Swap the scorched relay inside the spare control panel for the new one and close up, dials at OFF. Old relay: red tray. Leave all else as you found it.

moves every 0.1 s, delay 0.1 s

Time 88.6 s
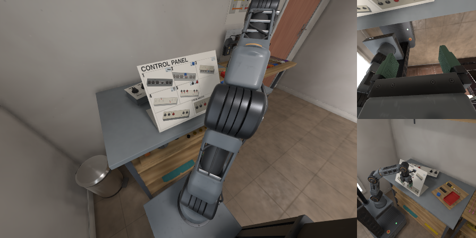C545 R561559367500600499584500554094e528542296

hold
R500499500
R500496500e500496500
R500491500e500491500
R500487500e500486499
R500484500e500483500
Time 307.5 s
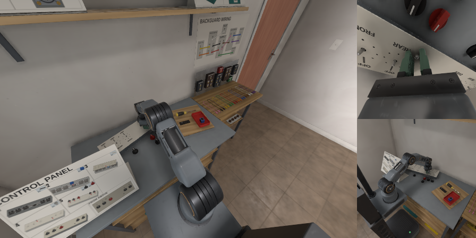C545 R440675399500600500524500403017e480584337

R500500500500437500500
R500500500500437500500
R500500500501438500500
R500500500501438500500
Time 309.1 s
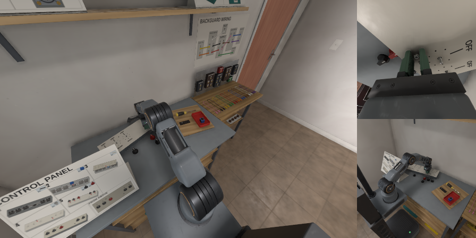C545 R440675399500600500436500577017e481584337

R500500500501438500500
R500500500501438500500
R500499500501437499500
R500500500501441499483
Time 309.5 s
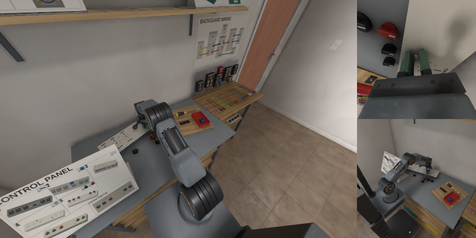C545 R440675399500600500400500499017e480584337

R500500500500462500500
hold
hold
hold
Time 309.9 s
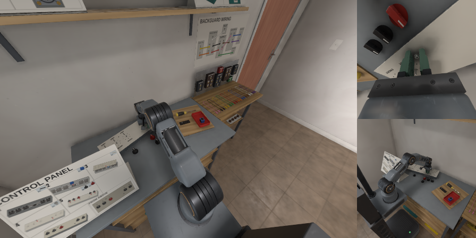C545 R439675399500600500406500466010e481584337

hold
hold
hold
R501500500500525500500
R501500500500550500500
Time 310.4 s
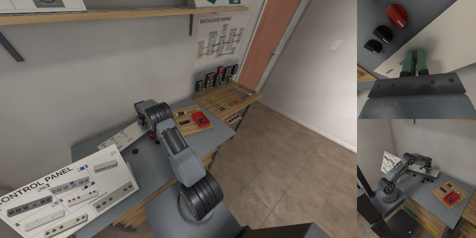C545 R439675399500600500405500469009e481584337

R501500500499561500500
R501500500499562500500
R501500500499563500500
R501500500500563500500
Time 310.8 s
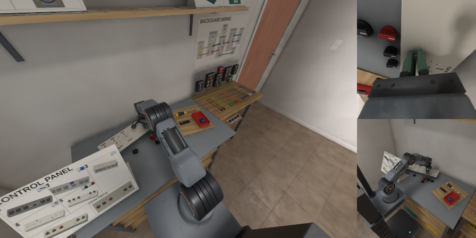C545 R440675399500600500421500561009e481584337

R501500500500563500500
R501500500499562500500
R501500500499562500500
R501500500499563500500
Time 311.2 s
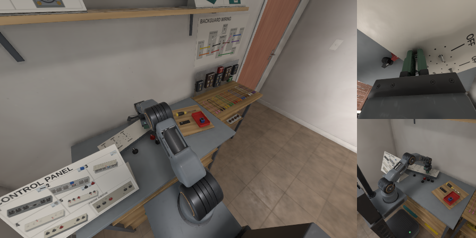C545 R440675399500600500487500599009e481584337

R501500500500563500500
R501500500500562500500
R501500500499562500500
R501500500499563501500
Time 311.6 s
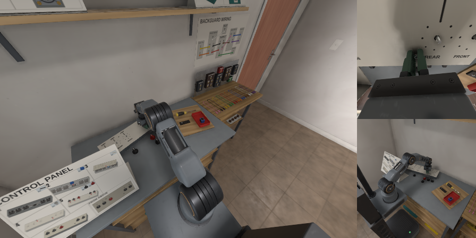C545 R440675399500600500577500563009e481584337

R501500500499562501500
R501500500499562500500
R501500500499562500500
R501500500500563500500
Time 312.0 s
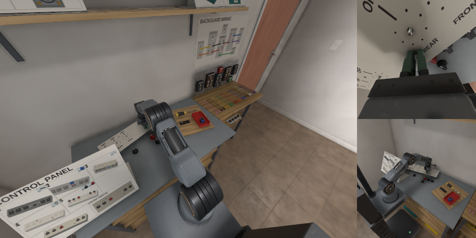C545 R440675399500600500598500480009e481584337

R501500501500563500500
R501500500499563500500
R501500500499562500500
R501500500500562500500
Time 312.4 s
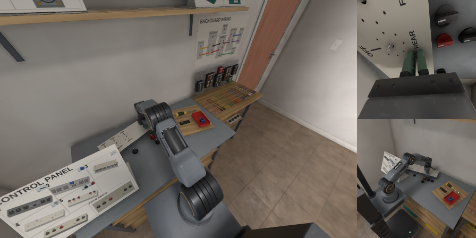C545 R439675399500600500554500416009e481584337

R501500500500562500500
R501500500499563500500
R501500500499563500500
R501500500500558500510
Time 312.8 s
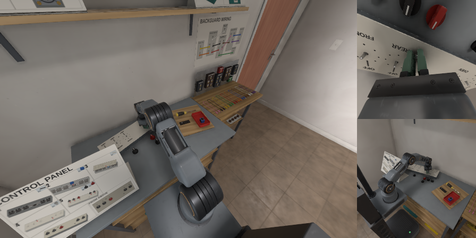C545 R439675399500600500458500409009e481584337

R501500500500537500508
R501500500500515500500
hold
hold
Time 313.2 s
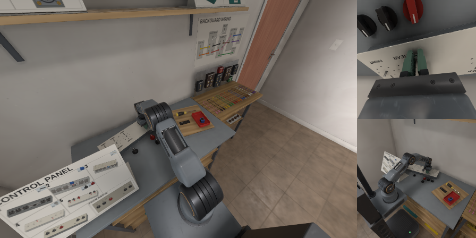C545 R440675399500600500430500428016e481584337

hold
hold
hold
R508493503500492500507
R518487507500481500500
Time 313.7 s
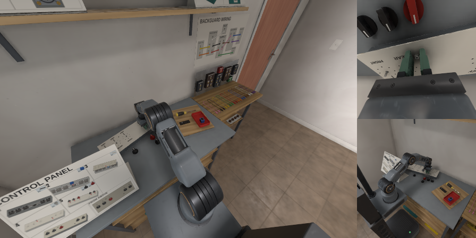C545 R440675399500600500431500427017e481584337

R532490512500468500500
R543499515500457500500
R547504517500452500500
R547503517501450500500
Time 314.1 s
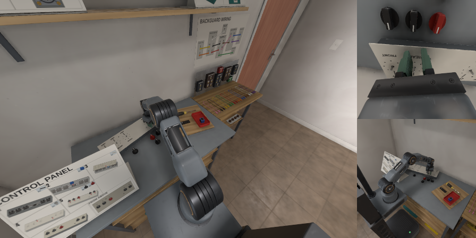C545 R454672404500600500475499403024e489580339

R547503517501451499500
R547504516501450499500
R547505517500451499500
R547504517500451500500
